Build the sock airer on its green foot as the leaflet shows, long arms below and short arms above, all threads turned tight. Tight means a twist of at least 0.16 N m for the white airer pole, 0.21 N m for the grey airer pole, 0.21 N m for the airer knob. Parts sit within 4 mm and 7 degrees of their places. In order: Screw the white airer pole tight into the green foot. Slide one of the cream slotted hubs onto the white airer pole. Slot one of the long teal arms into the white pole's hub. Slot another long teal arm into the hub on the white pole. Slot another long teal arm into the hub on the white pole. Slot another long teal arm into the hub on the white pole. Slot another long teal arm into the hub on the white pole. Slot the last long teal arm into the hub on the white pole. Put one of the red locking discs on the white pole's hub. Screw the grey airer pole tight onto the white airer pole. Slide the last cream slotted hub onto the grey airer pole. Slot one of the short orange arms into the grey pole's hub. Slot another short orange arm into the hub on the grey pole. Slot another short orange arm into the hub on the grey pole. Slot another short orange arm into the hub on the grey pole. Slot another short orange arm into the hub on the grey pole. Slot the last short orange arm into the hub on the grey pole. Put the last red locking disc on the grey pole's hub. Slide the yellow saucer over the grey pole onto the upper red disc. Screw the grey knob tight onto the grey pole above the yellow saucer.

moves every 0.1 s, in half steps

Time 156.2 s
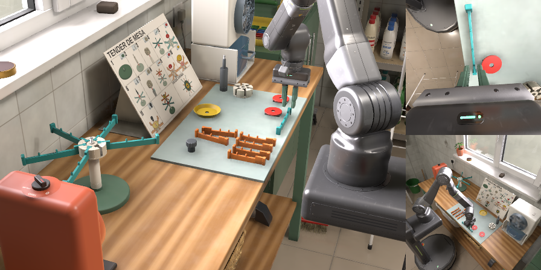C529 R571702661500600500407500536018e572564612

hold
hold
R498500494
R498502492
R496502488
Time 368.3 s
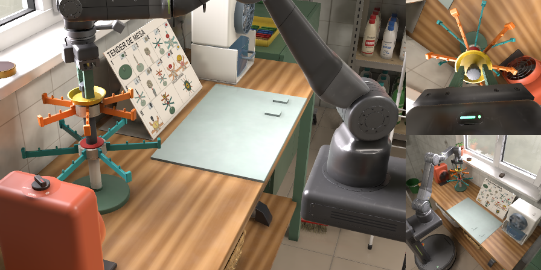C529 R432642554500600500550500414042e524569544

R504498500500400500500
R504498502500398500500
R502498502500398500500
R502500502500398500500
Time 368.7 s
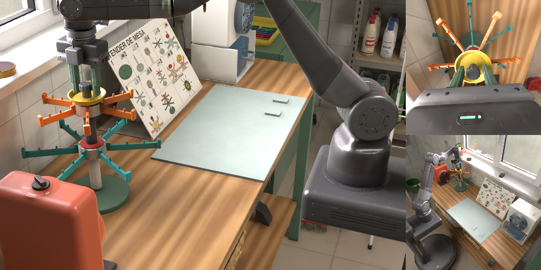C529 R432642554500600500596500473042e524569544

R502500500500398500500
R504498500500398500500
R504496500500398500500
R504498502500398500500
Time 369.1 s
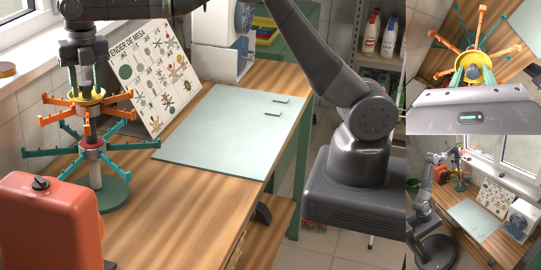C529 R432642554500600500588500548042e524569544

R502498502500398500500
R502498502500398500500
R504498500500398500500
R504498500500398500500
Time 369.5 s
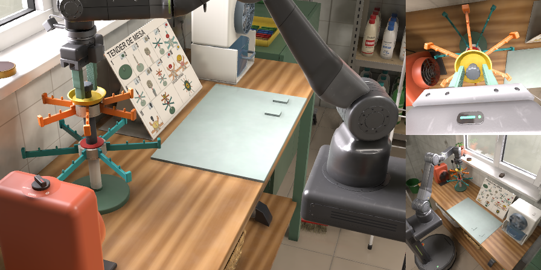C529 R432642554500600500529500596042e524569544

R502498502500398500500
R502498502500398500500
R504498502500398500500
R504498500500398500500
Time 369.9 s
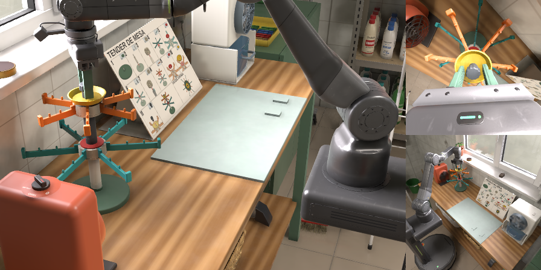C529 R432642554500600500454500589042e524569544

R502498500500398500500
R502498502502398500500
R502498502502398500500
R504498500500398500500
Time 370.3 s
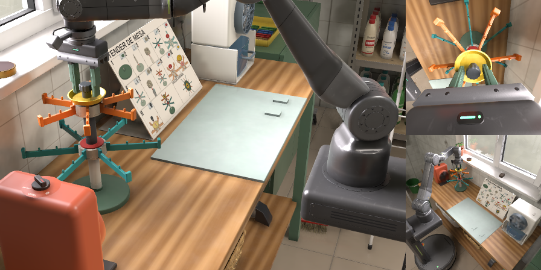C529 R432642554500600500405500531042e523569544

R504498500500400500500
R504498502500400500500
R502498502500398500500
R502498502500398500500
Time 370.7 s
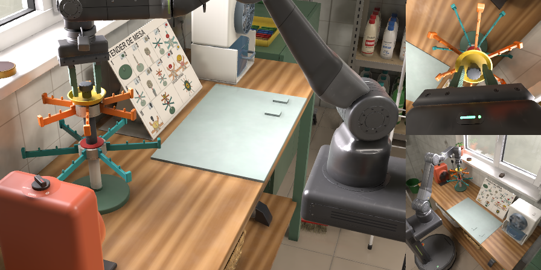C529 R432642554501600500410501457042e523569544

R502498500500398500500
R504498500500398500500
R504498502500398500500
R502498502498422502500
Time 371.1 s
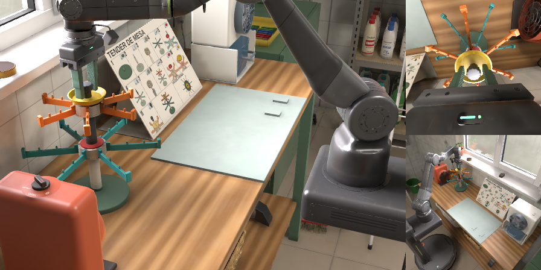C529 R432642554501600501466501406042e524569544

R502498502498462502500
R504498500500490500500
R504498500
R502498500500502500460
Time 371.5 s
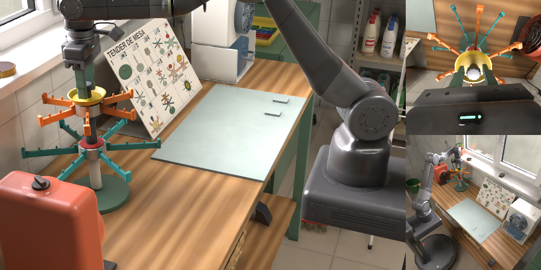C529 R432642554500600500482500402042e524569544

R502498502500500500460
R504498502500500500460
hold
R504498502500500500490
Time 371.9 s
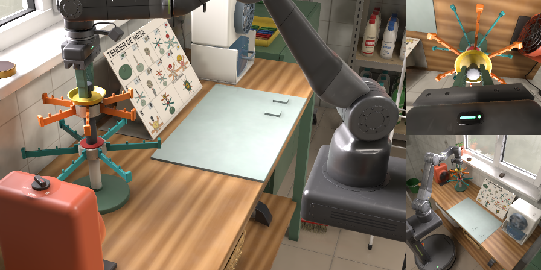C529 R432642554500600500482500402030e524569544

R502498502500500500490
R502498502500524500490
R504498502500564500500
R504498502500592502500
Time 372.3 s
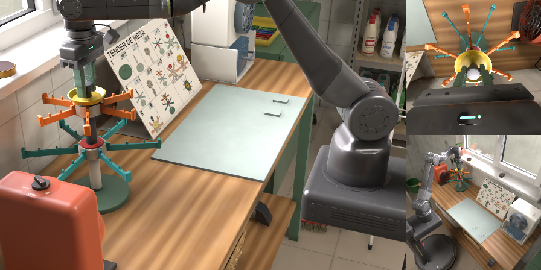C529 R432642554500600500452500412030e523569544

R504498502500602502500
R502500502500602500500
R502500502500602500500
R504500502500602500500
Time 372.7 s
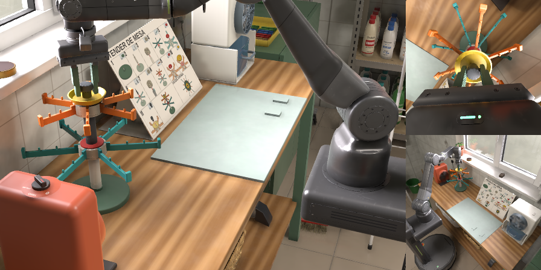C529 R432642554500600500404500471030e523569544

R504500502500602502500
R504500502500602502500
R502500502500602500500
R502500502500602500500
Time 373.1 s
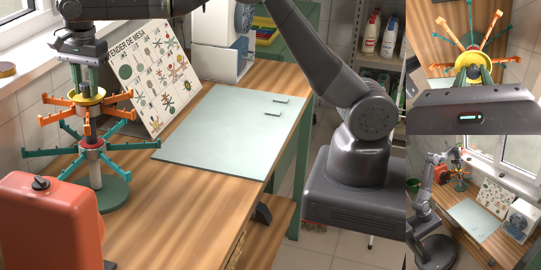C529 R432642554501600500411501546030e523569544

R504500502500602502500
R504500502500602502500
R502500502500602500500
R502500502500602500500
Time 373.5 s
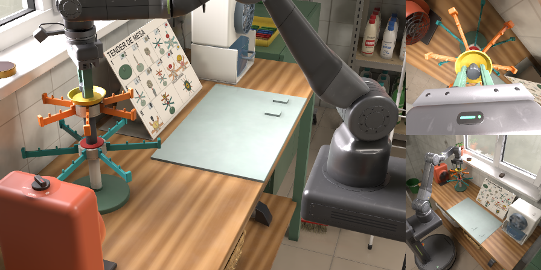C529 R432642554501600500468500595030e523569544

R504500502500602502500
R504500502500602500500
R504500502500602500500
R504500502500602500500
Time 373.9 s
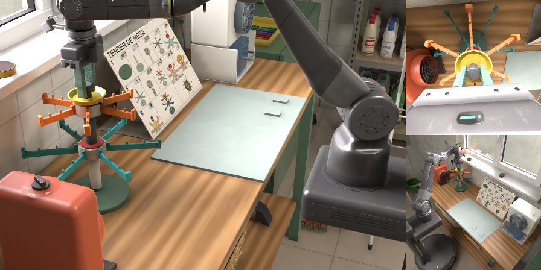C529 R432642554500600500543500590030e524569544

R504500502500602500500
R504500502500602500500
R504500502500602500500
R504500502500602500500
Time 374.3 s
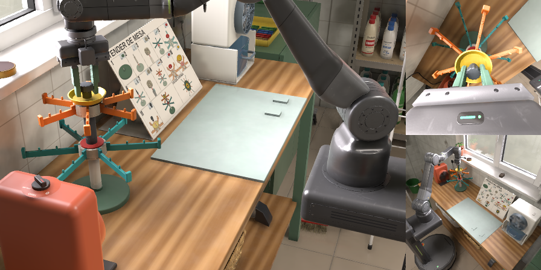C529 R432642554500600500594500535030e524569544

R504500502500602500500
R504500502500602500500
R504500502500602500500
R504500502500602500500
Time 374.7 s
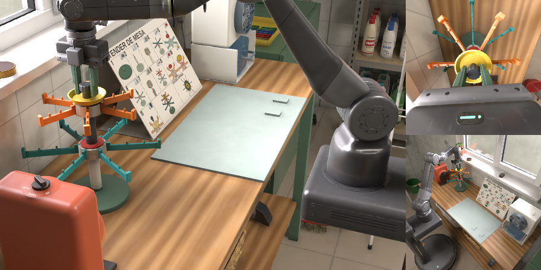C529 R432642554500600500591500459030e524569544

R504500502500602500500
R502500502500602500500
R502500502500602500500
R504500502500578500500
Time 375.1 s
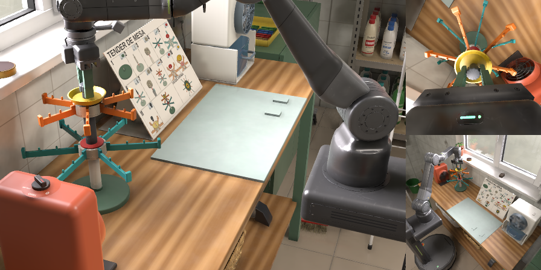C529 R432642554500600500539500408030e523569544

R504500502500538500500
hold
hold
R504500502500500500512
hold
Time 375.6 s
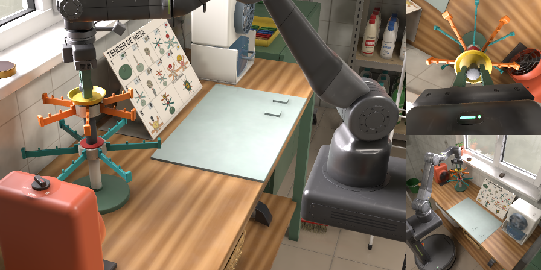C529 R432642554500600500530500405030e524569544

hold
hold
R502498500500492500500
R502496500500456500500
